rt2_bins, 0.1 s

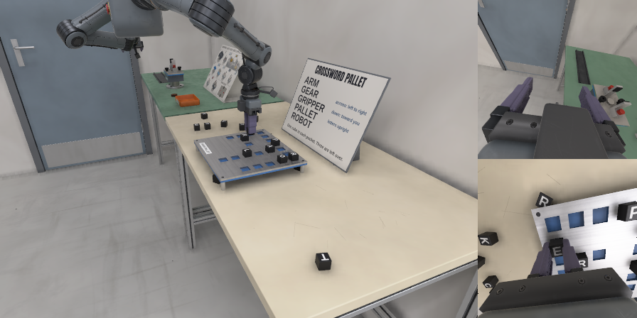R 333 -379 904, 0 0 -100, 0 -100 0, 24. L 0 636 1108, 0 91 -42, 100 0 -1, 94. Base. Camera -100 -1391 1324, 32 84 -45, 93 -36 -2

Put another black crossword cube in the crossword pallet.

0 129 128 125 128 128 128 153 128 128 128 128 128 128 0 128 128 128
